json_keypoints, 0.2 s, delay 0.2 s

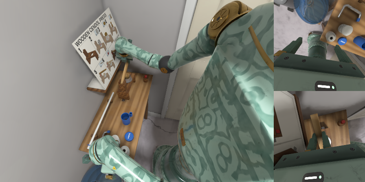R 424 -587 1033, 0 -43 -91, -99 14 -6, 19. L 407 61 979, 0 0 -100, 0 -100 0, 110. Base. Camera 273 158 1620, 8 -62 -78, -100 -7 -5
{"right": {"points": [423.9, -536.3, 1142.0, 442.6, -590.1, 1034.6, 404.5, -584.5, 1032.1]}, "left": {"points": [407.1, 61.3, 1098.5, 407.0, -3.7, 978.5, 407.0, 126.3, 978.5]}, "base": [0.0, 0.0, 0.000]}

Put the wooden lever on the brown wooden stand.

{"right": {"points": [406.2, -572.2, 1111.5, 438.0, -601.5, 998.1, 402.2, -596.2, 992.6]}, "left": {"points": [407.1, 61.3, 1098.5, 407.1, -3.6, 978.5, 407.1, 126.4, 978.5]}, "base": [0.0, 0.1, 0.000]}
